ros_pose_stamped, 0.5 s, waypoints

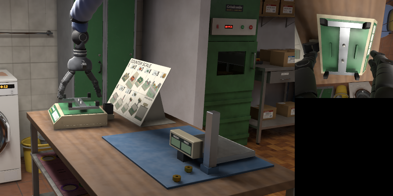R 703 157 130, -1 1 -100, -98 20 1, 152, tips 0 -92 177, 15 89 178, -15 90 178. Base. Camera 44 -1461 493, 53 82 -21, 85 -53 3
pose: {position: {x: 0.7026, y: 0.1573, z: 0.1302}, orientation: {x: 0.632, y: -0.775, z: -0.007, w: 0.001}}
gripper: {position: 0.1523}
thumb: {thumb_x: 0.0000, thumb_y: -0.0920, thumb_z: 0.1766}
index: {index_x: 0.0152, index_y: 0.0890, index_z: 0.1781}
middle: {middle_x: -0.0152, middle_y: 0.0898, middle_z: 0.1781}
base: {forward: 0.0000, left: 0.0000, turn_left: 0.000}

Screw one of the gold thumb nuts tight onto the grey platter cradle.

pose: {position: {x: 0.7024, y: 0.0991, z: 0.1644}, orientation: {x: 0.662, y: -0.750, z: -0.007, w: 0.000}}
gripper: {position: 0.1214}
thumb: {thumb_x: 0.0000, thumb_y: -0.0738, thumb_z: 0.1767}
index: {index_x: 0.0152, index_y: 0.0679, index_z: 0.1779}
middle: {middle_x: -0.0152, middle_y: 0.0690, middle_z: 0.1781}
base: {forward: -0.0001, left: 0.0007, turn_left: 0.000}
